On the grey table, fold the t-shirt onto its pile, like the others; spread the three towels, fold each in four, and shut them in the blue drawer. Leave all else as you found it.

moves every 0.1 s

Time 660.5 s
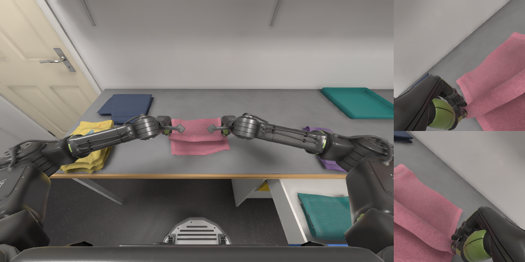C549 R531619352499599514494486599000t515537624i521550626m504550626r488547622l473549609e604573291 L465620352501599514495514401000t515460624i522446627m506459621r487453622l472451609e391577290 E500549

R500481517 L500480518500501500500
R500480518 L501479518
R500479520500499501500e495487508 L501477519e507486511
R501479522 L501477520
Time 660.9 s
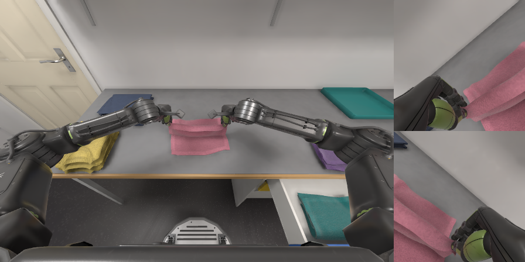C549 R531611361499599514494486599000t515537624i521550626m504550626r488547622l473549609e602568294 L465611361501599514494514401000t515460624i522446627m506459621r487453622l472451609e394572294 E500549

R501477523 L501476522500501500500
R500476523 L501475523
R500474525499500500500 L500474524
R500472526498500500500 L500472524499500500500
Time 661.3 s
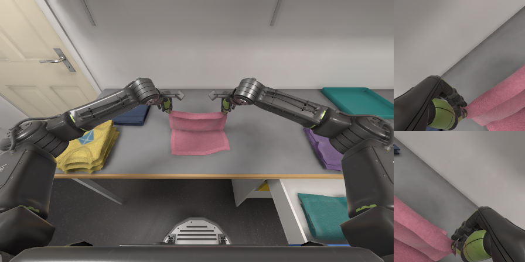C549 R531601372499599512493488599000t515537624i521550626m504550626r488547622l473549609e598563299 L465600372501599513493513401000t516460624i522446627m506459621r487453622l472451609e398567298 E500549

R500471526 L500471525498500500500
R500471526499500499500 L501471525498500500500
R500473525498500499500 L501473524498500500500
R500476525498500500500e481485511 L501476523
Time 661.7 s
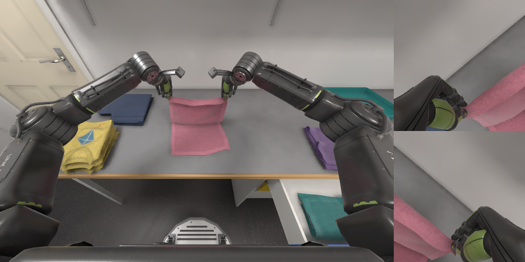C549 R531589384499600509493491599000t515537624i521550626m504550626r488547622l473549609e591557304 L466589383501600509493509401000t516460624i522446627m506459621r487453622l472451609e405560304 E500549

R500481524 L501481521499500500500
R501486523499500500500 L501486519498500501500
R501492521498500500500 L501491517498500501500
R501495519497500500500 L501494515498500500500
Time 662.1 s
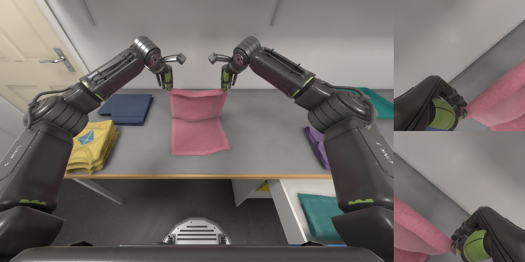C549 R531584394499600506493494600000t515537624i521550626m504550626r488547622l473549609e582552308 L466584392500600506493506400000t516460624i522446627m506459621r487453622l472451609e413556308 E500549

R500496517497500500500 L500496512497500500500
R500497516497500500500 L500497510497500500500
R501498514498500499500 L501498509497500500500
R501498511498500499500 L501498507
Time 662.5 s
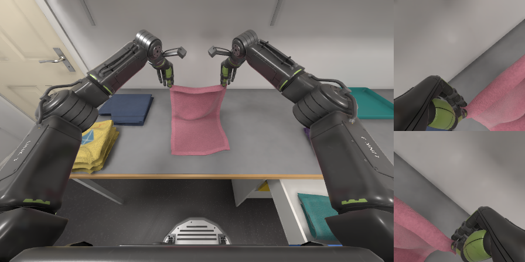C549 R532584401500600501493499600000t515537624i521550626m504550626r488547622l473549609e573550311 L466583396500600501493501400000t516460624i522446627m506459621r487453622l472451609e420553310 E500549

R501498506
L500499500500500500500
hold
hold
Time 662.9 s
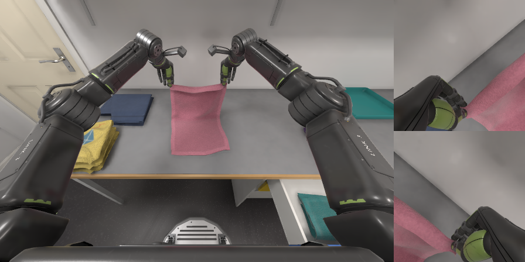C549 R532583403500600500493500600000t515537624i521550626m504550626r488547622l473549609e570549312 L466583397500600500493500400000t516460624i522446627m506459621r487453622l472451609e422553311 E500549

hold
hold
L500499498
hold
hold
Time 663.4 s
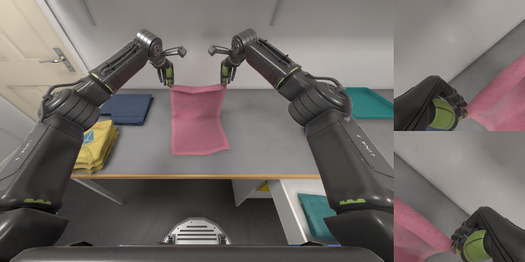C549 R532583403500600500493500600000t515537624i521550626m504550626r488547622l473549609e570549312 L467583397500600500493500400000t516460624i522446627m506459621r487453622l472452609e422553311 E500549

hold
hold
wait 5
R501501492501500500500 L500501493
R501503485502500500500 L501503487502500500500e487502496
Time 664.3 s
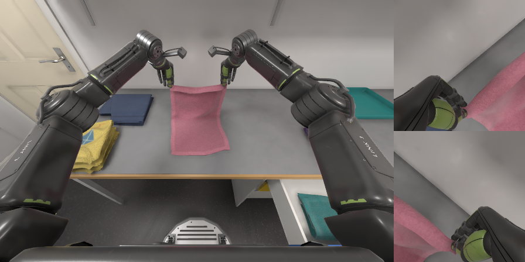C549 R532584401500600501493499600000t515537624i521550626m504550626r488547622l473549609e571550311 L467584395500600501493501400000t516460624i522446627m506459621r487453622l472451609e421553310 E500549

R502505481503500500500e524506492 L501505483503499500500e483504493
R502506480503500501500 L501505482503500500500e485509494
R502507480503500501500 L501507481504500500500e485511494
R501510480503500500500 L501509481504500500500e484509493
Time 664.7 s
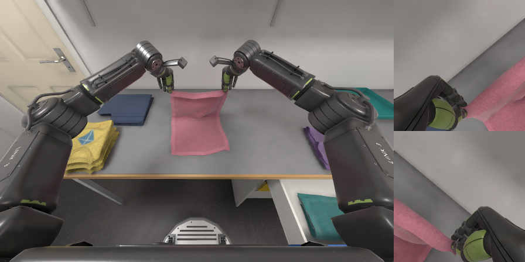C549 R532588393499600507493493600000t515537624i521550626m504550626r488547622l473549609e583552308 L467587388500600507493507401000t516459624i522446627m506459621r487453622l472452609e412556308 E500549

R501512478503500500500 L501512480503500500500
R501511477503500501500 L501512479503500499500
R502514477503500500500 L501515477503500500500
R502518476503500500500 L501517476502500500500
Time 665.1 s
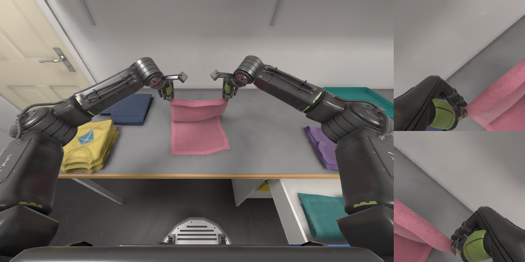C549 R533593383499599512493488599000t515537624i521550626m504550626r488547622l473549609e592557303 L467593379500599512493512401000t516459624i522445627m506459621r487453622l472452609e405561304 E500549

R502520476503500500500 L501520476502500500500t506459474
R501521476503500500500 L501522476503500500500
R501521476503500501500 L500522476503500500500
R501521477503500501500e511510490 L500522476503500500500
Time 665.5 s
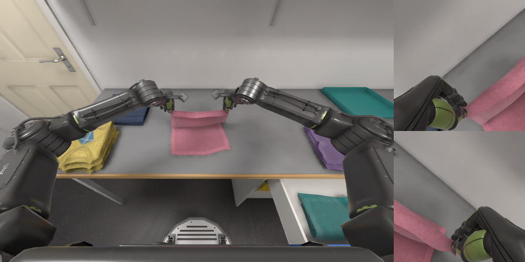C549 R534603373498599517493483598000t515537624i521550626m504550626r488547622l473549609e599563298 L468603369501599517493517402000t516459624i522445627m506459621r487453622l472451609e399567299 E500549

R501521477502500500500 L501521477
R501522477 L501521477501500500500
R501523477501500500500 L500522477501500500500
R501522478 L500522478501500500500
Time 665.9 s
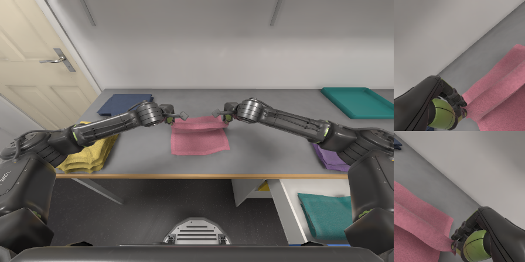C549 R534614364498598519493481598000t515537624i521550626m504550626r488547622l473549609e604568293 L468613359501598519493519402000t516459624i522445627m506459621r487453622l472451609e395573295 E500549

R501520479501500500500 L501521479501500500500
R501519480 L501519480501500500500e495510492
R500517483 L501517483e496507494
R500515485 L500515485e498506495
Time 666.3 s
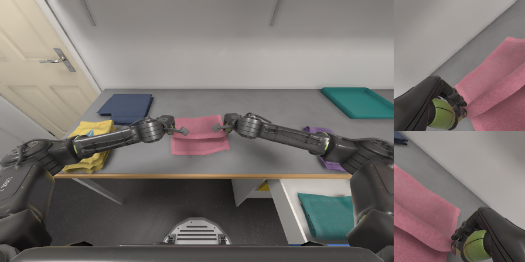C549 R534622356498598520493480598000t515537624i521550626m504550626r488547622l473549609e606573289 L468622352501598520493520402000t516459624i522445627m506459621r487453622l472452609e393578291 E500549

R500514486 L500515486499500500500
R500512488 L500513488
R500512489499500500500 L500512489499500500500
R500510490 L500509490499500500500
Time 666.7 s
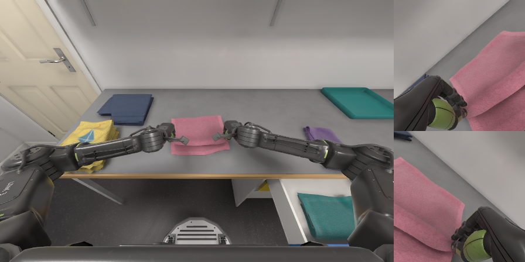C549 R534628351498598519493481598000t515537624i521550626m504550626r488547622l473549609e607577287 L468628346501598519493519402000t516459624i522445627m506459621r487453622l472452609e392581289 E500549

R500509491499500500500 L500508491499500500500
R500507492499500500500 L500508493499500500500
R499506493499500500500 L500507494
R499505494e499500501 L500505494499500500500
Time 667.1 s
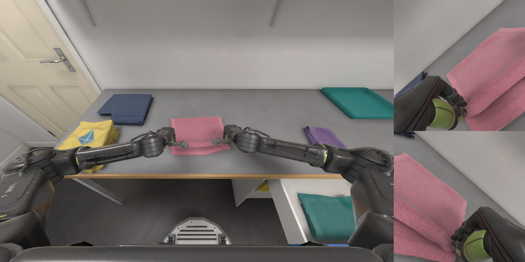C549 R534631348498598518493482598000t515537624i521550626m504550626r488547622l473549609e607578286 L468631344501598518493518402000t516459624i522445627m506459621r487453622l472452609e392583288 E500549

R500503497 L499502496
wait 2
R500499499
R500498499
R500496499502500500500 L500496500502500500500
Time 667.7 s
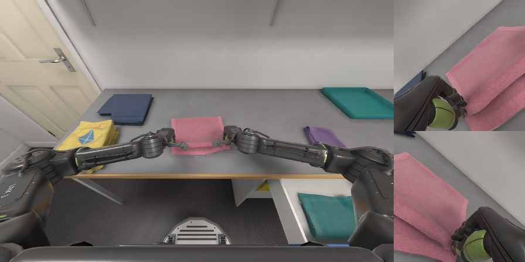C549 R534632347498598518493482598000t515537624i521550626m504550626r488547622l473549609e608578286 L468632343501599517493517402000t516459624i522445627m506459621r487453622l472451609e392583287 E500549

R500493500504500500500 L500493500504500500500
R500491501504500500500 L500491500505500500500
R500491501504500500500 L500491501505500500500
R500494500
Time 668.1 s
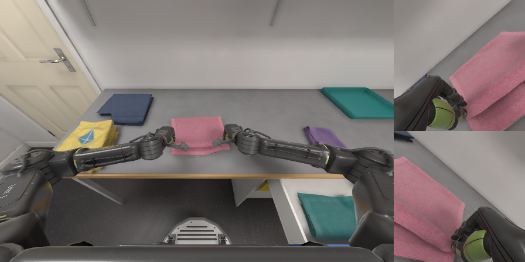C549 R534629348498597523493477597000t515537624i521550626m504550626r488547622l473549609e608578285 L468628344502597524493524403000t516459624i522445627m506459621r487453622l472452609e391583287 E500549

hold
L500499499
hold
Rt506543476m502486492 Lt506460476i497528486l500499500
Rt504529486i498486493m501496496r499508501l497508502 Lt503473486i498515493m499494502r499491502l498492502
Rt501499498i500512501m500517500r499520502l497523502 Lt500504499i500490499m499475505r499479502l497477503
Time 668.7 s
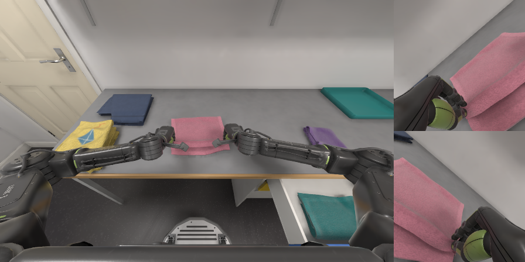C549 R534628348498597524493476597000t515538624i520551626m503551626r487548622l472550610e608578285 L468628344502597524493524403000t516459624i522445627m506458621r487451622l472450610e391583287 E500549

Rt500476501i501529501m500528500r499530501l500531500 Lt499529501i501475499m499460505r498466500l500468501
Rt501471501i503528499m501524499r500526499 Lt499537501i499473498m499462504r500474499l501474499
Rt500475501i502521498m501518499r501515498 Lt500532501i498475498m498473500r502487498
Rt500490500i501508499m501507500r501507498l501506499 Lt500513500i498489499m499489499r502493499l502492498
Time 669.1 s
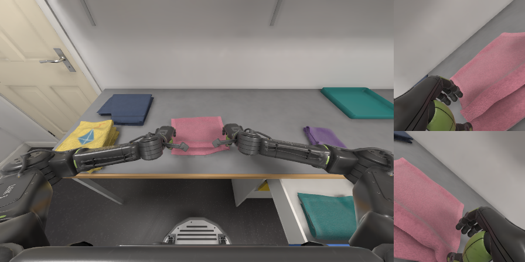C549 R534628348498597524493476597050t515514624i521580625m504578625r487579622l472581610e608578285 L468628344502597524493524403058t515489624i521416625m504417625r487419622l471418611e391583287 E500549

Rt500498500i500502500 Lt500502500i500499500m500498500
Rt500501500
hold
Lt500499500m500501500
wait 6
R500498499
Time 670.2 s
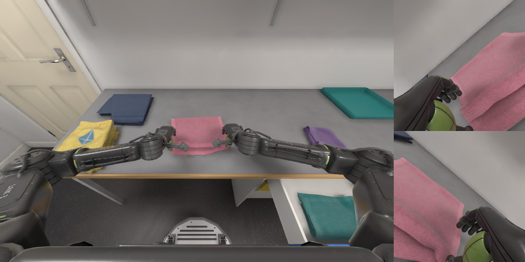C549 R534628348498597524493476597054t515512624i521582625m504581626r487582621l472584609e608578285 L468628344502597524493524403061t515491624i521415625m504415625r488415622l472413609e391583287 E500549

hold
L500498499
hold
R500498499 L500498499499500500500
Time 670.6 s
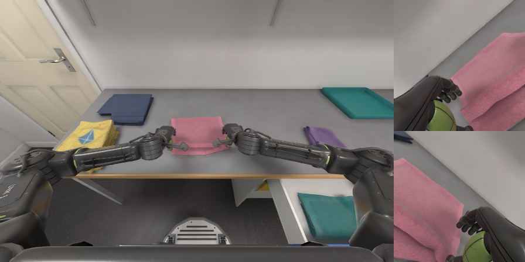C549 R534628348498597524493476597054t515512624i521582625m504581626r487582621l472584609e608578285 L468628344502597524493524403061t515491624i521415625m504415625r488415622l472413609e391583287 E500549

R500498499499500500500 L500498499
R500498499498500500500 L500497499499500500500
R500497498 L500497498499500500500
R499496499499500500500 L500497498498500500500
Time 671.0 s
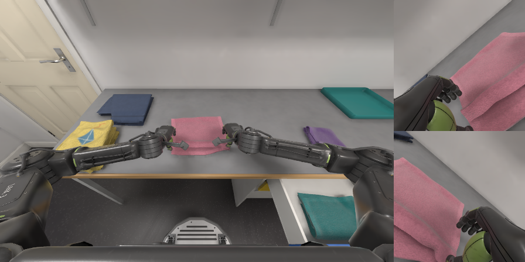C549 R534628348498598522493478597054t515512624i521582625m504581626r487582621l472584609e608577285 L468627344501598522493522403061t515491624i521415625m504415625r488415622l472413609e391583287 E500549

R500496499498500500500 L500496499498500500500
R500493500496500500500 L499493501496500500500
R501488501494500499500 L498489501494500500500e500488506
R501484502494500499500 L497484501494500501500
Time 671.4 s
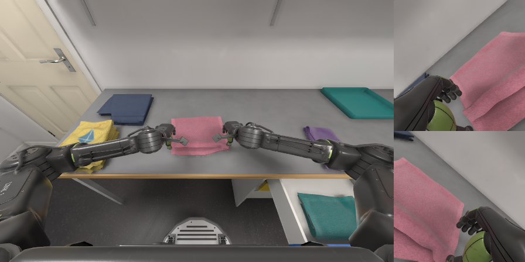C549 R534625348499599516493484598054t515512624i521582625m504581626r487582621l472584609e608575287 L468625344501599516493516402061t515491624i521415625m504415625r488415622l472413609e391580289 E500549

R502481502494500500500 L496481501494500501500
R502481502494500500500 L497481500495500500500
R502482501495500500500 L497482500496500500500
R501489500 L498489500497500500500
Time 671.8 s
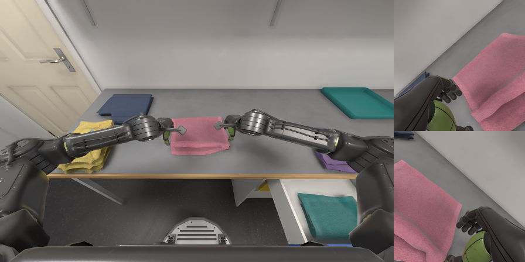C549 R535617349499600507493493599054t515512624i521582625m504581626r487582621l472584609e608570289 L467617344500600508493508401061t515491624i521415625m504415625r488415622l472413609e391575291 E500549

hold
hold
R497499506500498499500t500494500i500505500m500506500r500506500l500505500 L503499506500502500500t500506500i500495500m500494500r500494500l500497500
R493499511500497499500t500482500i500517500m500518500r500515500l500516496 L506499513500504500500t500517500i500483500m500482500r500485499l500488496
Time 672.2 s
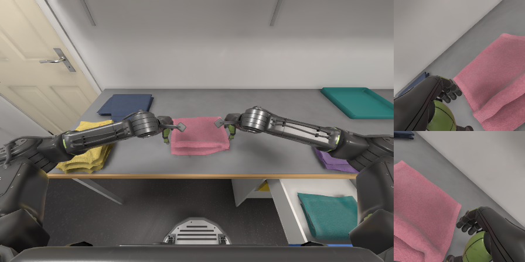C548 R535617350499600507492493599056t515511624i521583625m504582626r487583621l472585610e607569290 L467617346501600507492507401063t515492624i521414625m504414625r488414622l472412609e392574292 E500549

R491500514500496500500t500476499i500521500m500524500r500524500l500518493e492496509 L508499517499504500500t500520499i500480499m500479500r500482500l500487495
R491500515499495500500l501511495 L509500518499505500500t500515498m500485500l500489495
R491500516499495500500i500509498r500510500l500507496 L508500519500505500500r500492500l500492496
R491501516499494500500l499505497 L508501519500505500500r500496500
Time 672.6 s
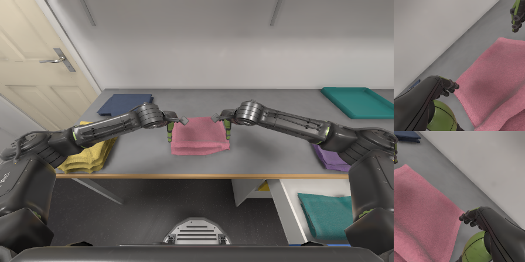C549 R531617357499600505485495599096t515488623i521604625m504606626r487606621l473601604e603568294 L471617354501600505485505401096t515512623i521394624m504394625r488396622l472398604e396574295 E500549

R491501516500494500500 L508502519500506500500e510496509
R492501516500494500500 L508502518500507500500
R493503515499493500500 L507502517499507500500
R494503514500493500500 L506503516499506500500
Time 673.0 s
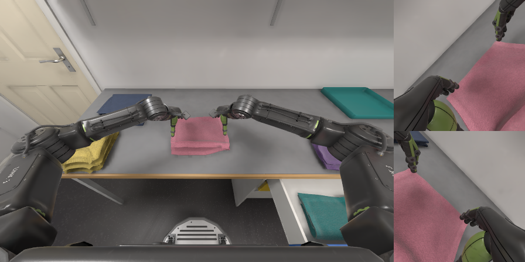C549 R528619365499600503475496597096t515488623i521606624m504606626r487607622l473602604e599568297 L474619362501600503475504403096t515512623i521394624m504394626r487393622l472396602e400572298 E500549

R495504513500493500500 L505504515500506500500
R496504511499494500500 L503504513500507500500
R497504510500496500500 L501505511500505500500
R499505508500498500500 L501506509500502500500
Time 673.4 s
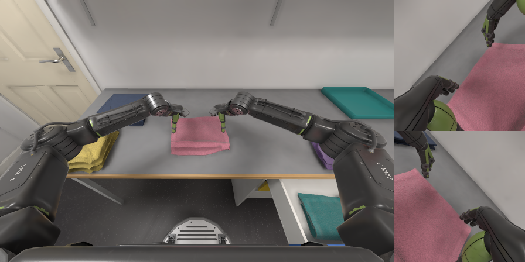C549 R526621370499600503467497594096t515488623i521606624m504606626r487607622l473602603e595569299 L476621368501600503466503406096t515512623i521394624m504394626r487393622l472396602e403573300 E500549

R500507506500499500500 L500508506
R500508506 L500508505
R500509505 L500508505
R500509503 L500509504
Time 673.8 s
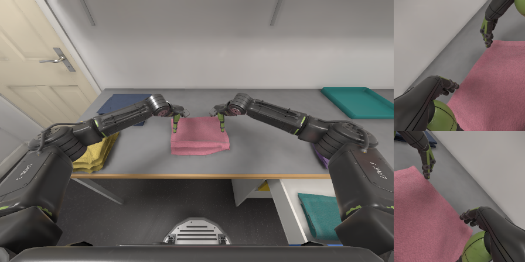C549 R526625373499600502466497594096t515488623i521606624m504606626r487607622l473602603e593570300 L476625371501600502466502406096t515512623i521394624m504394626r487393622l472396602e405574301 E500549

R500509502 L500509502
R500507502 L499507501
L499503500
R500500499
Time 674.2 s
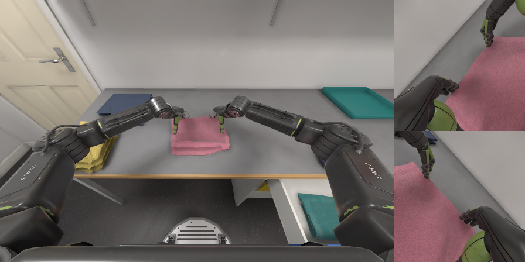C549 R526628374499600502466497594096t515488623i521606624m504606626r487607622l473602603e592572300 L476628372501600502466502406096t515512623i521394624m504394626r487393622l472396602e406576301 E500549

hold
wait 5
L500499499
R500501499 L500501499
R500504499 L500504499
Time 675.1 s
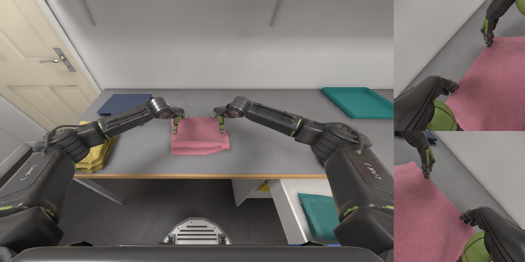C549 R526629374499600503466497594096t515488623i521606624m504606626r487607622l473602603e592572300 L476629372501600502466503406096t515512623i521394624m504394626r487393622l472396602e406576301 E500549

R500506499 L500506499
R500507499 L500507499
R500507499e498500501 L500508499
R500507499 L500507499
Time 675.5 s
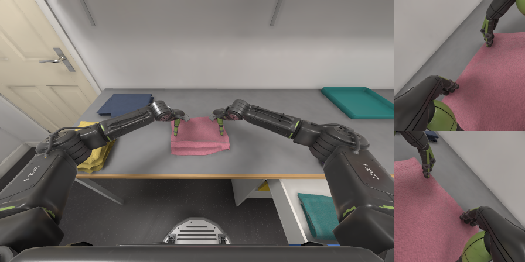C549 R526632374499600502466497594096t515488623i521606624m504606626r487607622l473602603e592574300 L475633372501600502466502406096t515512623i521394624m504394626r487393622l472396602e406578300 E500549

R500505500 L500506499
R500505499 L500505499
R500502499
hold
Lt501500500
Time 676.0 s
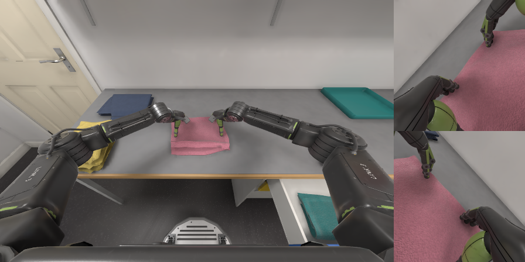C549 R526634374499600502466497594096t515487623i521606624m504606626r487607622l473602603e592574300 L476635372501600502466503406096t515512623i521394624m504393625r487393622l472396602e407579300 E500549

Rt501501500
hold
hold
Rm500500499
Lt501499500
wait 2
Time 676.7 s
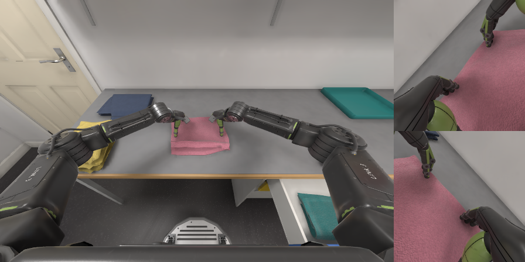C549 R526634374499600502466497594096t515487622i521606624m504607625r487607622l472602603e592574300 L476635372501600502466502406096t515513623i521394624m504393625r487393622l472396602e407579300 E500549

Rt501502500
hold
Rt501503501m499500501
Rt501503501
Rt501504501
Lt501498500
Rm500499500 Lt501497500
hold
Lt501497501
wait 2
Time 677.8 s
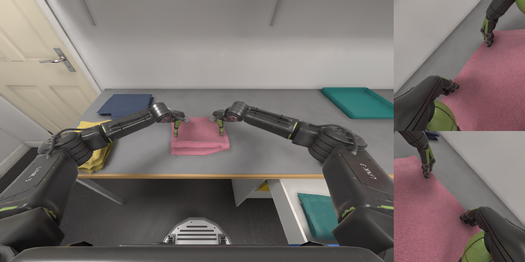C549 R526634374499600502466497594096t516490623i521606624m504606625r487607622l472603603e592574300 L476635373501600502466502406096t516510623i521394624m504393625r487393622l472396602e407579300 E500549

hold
Rt500502500 Lt500498500
Rm501499500
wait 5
Rt499502501
hold
Rm500500501
hold
hold
Rm499500500
hold
L500500499
R500501499m500500499
L500501499t499498501
R500501498
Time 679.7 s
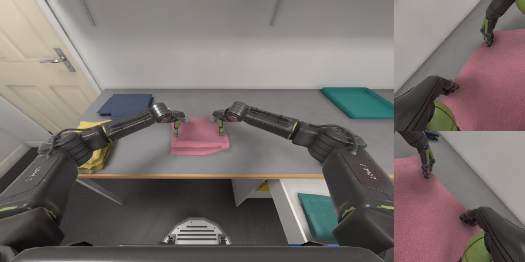C549 R526634374499600502466497594096t515491623i521606624m504606625r487607622l472604603e591574300 L476635373501600502466503406096t516509623i521394624m504393625r487393622l472396602e407579300 E500549

Rt500501500 L500501498m500501500
R500501497 L500500496
R500501494 L500501494t500499500
R501501491 L500501491
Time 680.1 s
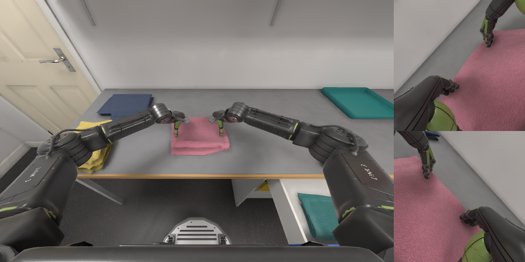C549 R526634373499600502466497594096t514493623i521606624m504607625r487607622l472604603e592574300 L476635371501600502466503406096t514506624i521394624m504393625r487393622l472396602e406579300 E500549

R501501488 L500501488
R500501485m501499501 L500501485e493499496
R500501482t502498500 L500501482t502502500
R500502479 L500501480
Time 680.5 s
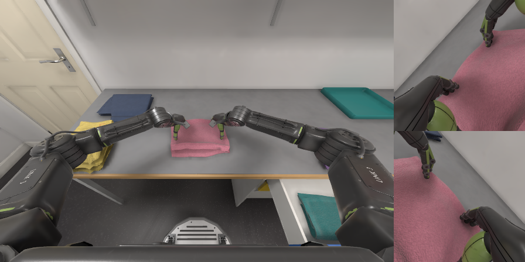C549 R526635367499600503466497594096t514494624i521606624m504607625r487607622l472604603e595575297 L476635365501600503466503406096t514506624i521394624m504393625r487393622l472396602e403579298 E500549

R500501476 L500501477t503502500
R500501474 L500501474
R500502472t503498499 L500501471t503503499
R500502470 L500501470t503503499
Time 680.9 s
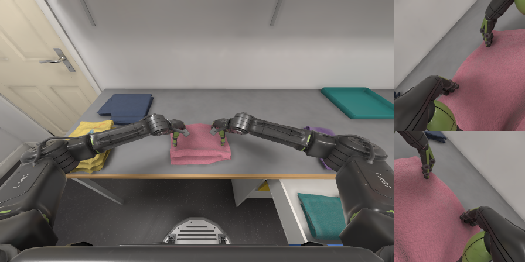C549 R526634356499600503466497594096t515495624i521606624m504607626r487607622l472604603e600576294 L476635354501600503466503406096t516505624i521394624m504393625r487393622l472396602e399581295 E500549

R500502468m500498500 L499502469m500501500
R500502467t502498500e511501490 L500502468
R500502467 L500501467
R500502468 L500502467e491502491
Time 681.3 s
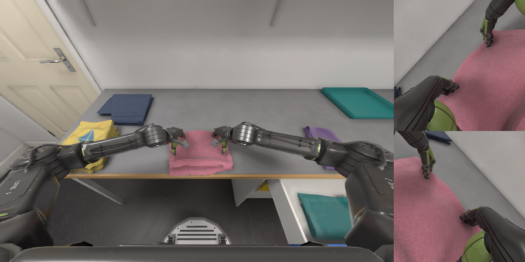C549 R526634343499600503466497594096t516495624i521606624m504606625r487607622l472604603e605577289 L476635341501600503466503406096t516506623i521394624m504394625r487393622l472396602e395583290 E500549

R500502468m499499500 L500502469
R500502469 L500502470
R501502471 L500502471
R500502476 L500502475
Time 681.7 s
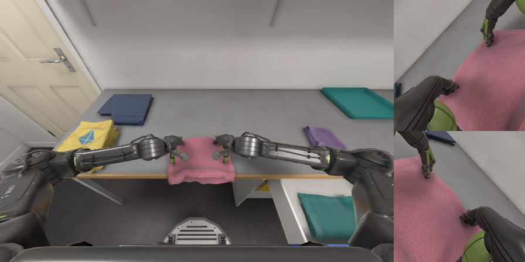C549 R526634332499600503466497594095t516496624i521606624m503606625r487607622l472604603e608578285 L476635330501600503466503406096t516505623i521394624m504393625r487393622l472396602e392584287 E500549

R500502486t502496499 L500502485
R500502494
Rm501500500 Lm501502500
Rt501497500
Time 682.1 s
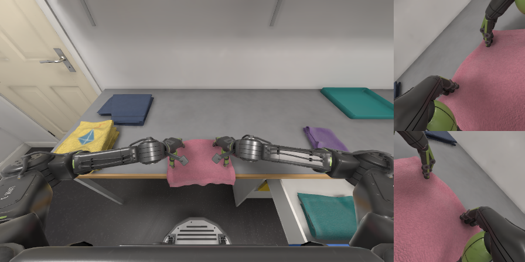C549 R526634330499600503466497594096t517495623i521606624m504606625r487607622l472604603e609579284 L476635328501600502466503406096t516506623i521394624m504394625r487393622l472396602e391584286 E500549

hold
hold
Lm500501500
hold
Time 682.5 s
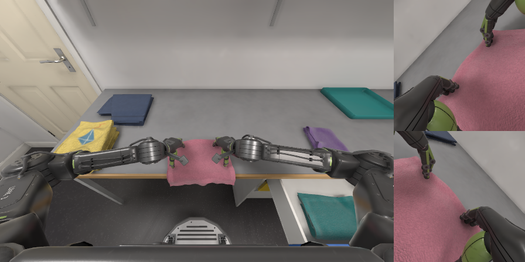C549 R526634330499600502466497594096t516495624i521606624m504606625r487607622l472604603e609579284 L476635328501600502466503406096t516506623i521394624m504394625r487393622l472396602e391584286 E500549

Lt501502500
Lm500500501
hold
Rt500497499
